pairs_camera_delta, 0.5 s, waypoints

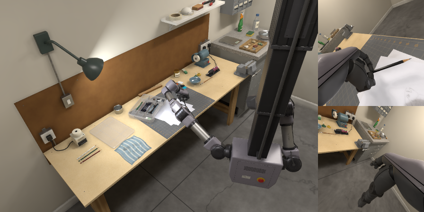R 824 -215 1644, 7 77 63, 27 -62 74, 96, tips 15 -12 123, 26 105 124, 5 106 125, -16 106 122, -40 102 103. L 215 -44 2023, 7 75 66, -92 30 -25, 0, tips 15 -37 108, 21 -52 110, 5 -44 65, -12 -41 57, -27 -39 52. Base. Camera 1293, -7 -78 -63

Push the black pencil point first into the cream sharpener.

R: position x=+0 y=+0 z=+0 | L: position x=-2 y=-65 z=-16 rotation rx=+18.9 ry=-2.2 rz=+0.5 grip=+1 thumb thumb_x=+1 thumb_y=-9 thumb_z=-4 index index_x=-1 index_y=+10 index_z=-6 middle middle_x=+0 middle_y=-1 middle_z=-2 ring ring_x=+0 ring_y=-2 ring_z=-1 little little_x=+0 little_y=-2 little_z=-2 | base forward=+0 left=+0 turn_left=+0.0
